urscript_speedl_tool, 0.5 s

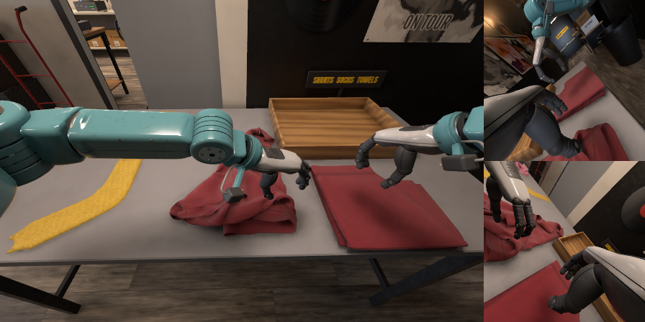R 288 298 284, 0 100 0, -33 0 94, 46, tips 15 16 125, 21 77 126, 4 77 125. L 100 342 272, 23 97 6, -93 24 -26, 60, tips 15 -9 124, 21 -84 125, 4 -84 125. Base. Head 0 43. Camera 1278, 0 68 73, 100 0 0

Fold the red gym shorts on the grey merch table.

speedl(in_tool([0.000, 0.000, 0.000, 0.00, 0.00, 0.00]), a=5) # right
rq_move(133) # right
set_thumb([0.000, 0.000, 0.000]) # right
set_index([0.000, 0.000, 0.000]) # right
set_middle([0.000, 0.000, 0.000]) # right
speedl(in_tool([0.022, 0.014, -0.009, -0.12, 0.03, 0.11]), a=5) # left
rq_move(95) # left
set_thumb([0.000, 0.000, 0.000]) # left
set_index([0.000, 0.000, 0.000]) # left
set_middle([0.000, 0.000, 0.000]) # left
set_base([0.000, 0.000, 0.000])
set_head([0.00, 0.00])
